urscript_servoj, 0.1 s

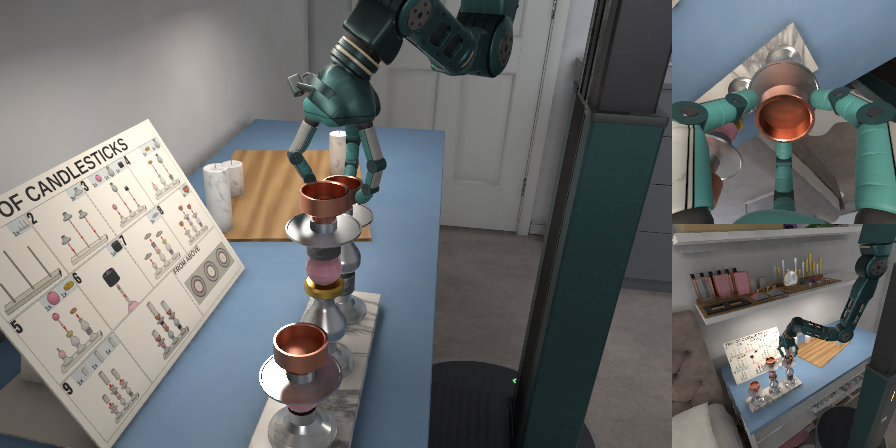R joints -67 10 106 -24 -84 -145, 274 349 990, -1 0 -100, -88 -47 1, 58, tips 0 -37 152, 33 19 152, -32 18 152. Torso joints 835. Base. Camera 112 1040 1285, 21 -87 -45, -97 -24 1
servoj([-1.1731, 0.1729, 1.8458, -0.4152, -1.4582, -2.5357])
rq_move(155)
set_thumb([0.000, -0.037, 0.152])
set_index([0.033, 0.019, 0.152])
set_middle([-0.032, 0.018, 0.152])
set_torso([0.835])
set_base([0.000, 0.000, 0.0000])

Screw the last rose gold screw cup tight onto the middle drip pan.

servoj([-1.1270, 0.1413, 1.8855, -0.2443, -1.3661, -2.7925])
rq_move(189)
set_thumb([0.000, -0.035, 0.152])
set_index([0.031, 0.018, 0.152])
set_middle([-0.030, 0.017, 0.153])
set_base([0.000, 0.000, 0.0001])
